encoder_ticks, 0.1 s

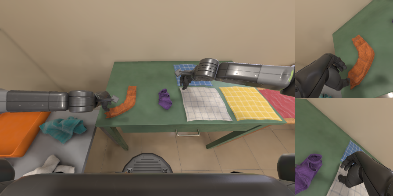R joints 98 52 -108 112 -126 61 -108, 503 -214 967, 0 0 -100, 100 1 0, 20, tips 15 29 124, 21 64 125, 4 65 125, -13 65 121, -28 67 109. L joints 98 60 -116 137 39 -74 95, 377 213 940, 0 0 -100, -100 -10 0, 29, tips 15 -25 125, 21 -68 126, 4 -69 126, -13 -70 122, -27 -72 109. Torso joints 330. Base. Head 0 52. Camera 75 0 1414, 60 0 -80, 0 -100 0
3167,2645,815,3322,611,2740,814,20,15,29,124,21,64,125,4,65,125,-13,65,121,-28,67,109,3159,2730,729,3612,2488,1208,3131,29,15,-25,125,21,-68,126,4,-69,126,-13,-70,122,-27,-72,109,330,0,0,2048,2048,2639

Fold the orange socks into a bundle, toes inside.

3167,2645,815,3322,611,2740,814,20,15,30,124,21,64,125,4,65,125,-13,65,121,-28,67,109,3165,2772,717,3609,2483,1291,3023,30,15,-24,125,21,-69,126,4,-69,125,-13,-70,122,-27,-72,109,330,0,0,2048,2047,2639
